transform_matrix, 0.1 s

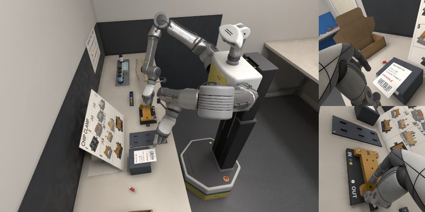R 522 -121 54, 0 0 -100, 58 81 0, 8, tips 16 33 134, 17 66 135, 7 49 68, -11 47 60. L 524 280 162, 31 2 -95, -40 -90 -15, 34, tips 14 -16 125, 16 -86 127, 7 -47 80, -11 -43 71. Base. Camera 571 819 891, -9 -73 -67, -99 14 -2
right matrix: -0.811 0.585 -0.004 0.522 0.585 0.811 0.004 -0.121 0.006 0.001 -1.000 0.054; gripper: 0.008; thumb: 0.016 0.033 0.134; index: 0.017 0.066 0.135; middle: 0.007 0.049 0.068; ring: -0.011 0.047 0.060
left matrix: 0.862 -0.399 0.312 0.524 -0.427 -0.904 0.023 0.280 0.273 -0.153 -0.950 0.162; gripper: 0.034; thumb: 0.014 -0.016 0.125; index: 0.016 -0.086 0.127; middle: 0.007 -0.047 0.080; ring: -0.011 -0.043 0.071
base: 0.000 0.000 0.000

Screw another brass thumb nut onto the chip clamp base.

right matrix: -0.816 0.578 -0.002 0.521 0.578 0.816 -0.001 -0.123 0.001 -0.002 -1.000 0.055; gripper: 0.000; thumb: 0.017 0.050 0.129; index: 0.019 0.050 0.130; middle: 0.007 0.048 0.068; ring: -0.011 0.046 0.060
left matrix: 0.862 -0.400 0.313 0.524 -0.428 -0.903 0.025 0.278 0.273 -0.155 -0.949 0.162; thumb: 0.013 -0.015 0.125; index: 0.016 -0.085 0.126; ring: -0.011 -0.043 0.070
base: 0.000 0.000 0.001
